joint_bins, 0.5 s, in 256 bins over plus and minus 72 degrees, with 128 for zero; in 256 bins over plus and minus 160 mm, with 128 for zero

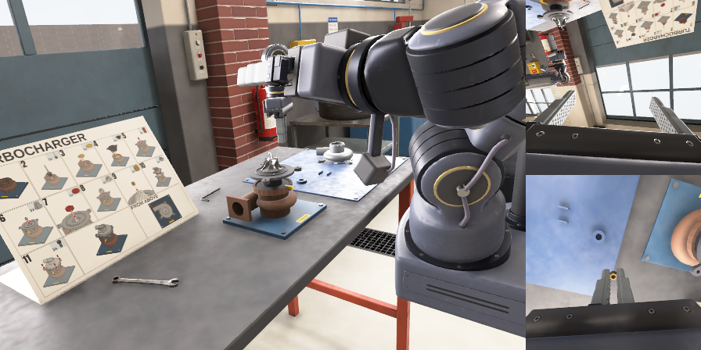R joints 11 63 67 66 110 -97 -151, 568 -76 149, 0 0 -100, -33 95 0, 9. L joints 23 -40 -50 124 51 80 52, 213 386 351, 94 -34 -7, 35 90 27, 110. Torso joints 516. Base. Camera -55 775 394, 61 -73 -32, -78 -61 -10

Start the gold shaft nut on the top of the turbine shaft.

105 129 131 125 132 120 122 1 128 128 128 128 128 128 128 255 128 128 128 128
